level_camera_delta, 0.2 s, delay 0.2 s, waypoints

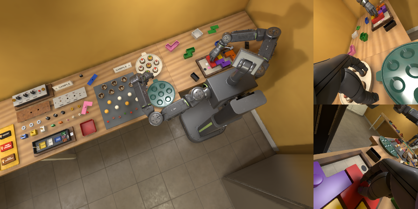R 414 1294 768, 0 100 -1, -71 -1 -70, 7, tips 13 30 104, 18 49 105, 4 50 106, -7 27 56, -16 28 53. L -116 1202 544, 0 100 0, -63 0 -78, 53, tips 13 -7 105, 18 -73 106, 3 -73 105, -7 -28 56, -16 -28 52. Base. Camera 2175, -5 96 28, 100 5 0

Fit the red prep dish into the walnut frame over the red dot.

R502500502500500500493t500509497i499494499m500495498r500500501l501500500 L500500501500500500501t500500500i499499500m500500500r500501501l501500501 B500500500
